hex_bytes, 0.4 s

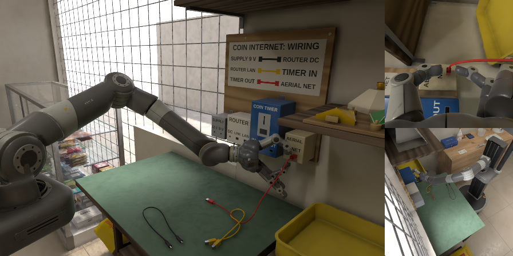R 335 349 846, 98 1 -20, -1 100 0, 26, tips 0 -26 158, 30 123 158, 0 24 160, -30 123 158. Camera 1384, 0 27 96, 100 0 0

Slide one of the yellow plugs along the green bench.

83C7FF4F38007FB800D528008008008008047F48008008008008047F4
